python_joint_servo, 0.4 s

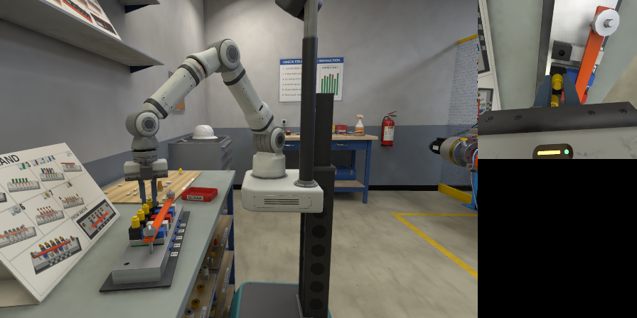R joints -51 35 97 0 49 116, 412 439 102, 0 0 -100, -91 -42 0, 17. Torso joints 526. Base. Camera 89 1102 347, 9 -98 -18, -100 -9 -2
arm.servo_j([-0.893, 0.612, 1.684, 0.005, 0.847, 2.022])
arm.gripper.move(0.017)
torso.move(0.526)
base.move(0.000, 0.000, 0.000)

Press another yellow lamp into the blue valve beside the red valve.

arm.servo_j([-0.893, 0.613, 1.684, 0.005, 0.846, 2.022])
arm.gripper.move(0.032)
